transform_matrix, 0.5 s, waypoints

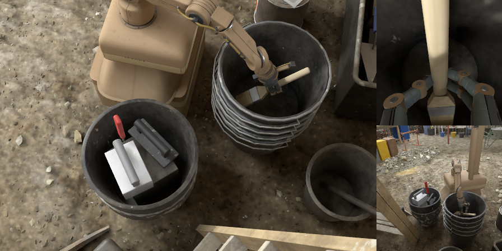R 138 474 366, -18 35 -92, 90 43 -1, 16, tips 0 -14 121, 10 16 123, -10 16 123. Camera 905 371 1817, -36 -9 -93, -23 97 -1
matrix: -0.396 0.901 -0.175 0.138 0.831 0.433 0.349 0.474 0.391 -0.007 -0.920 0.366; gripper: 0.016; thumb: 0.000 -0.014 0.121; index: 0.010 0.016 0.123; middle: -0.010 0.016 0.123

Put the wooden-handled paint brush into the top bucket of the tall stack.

matrix: -0.440 0.892 -0.101 0.132 0.837 0.448 0.313 0.473 0.324 0.053 -0.944 0.300; gripper: 0.001; thumb: 0.000 0.012 0.106; index: 0.010 -0.009 0.112; middle: -0.010 -0.008 0.111
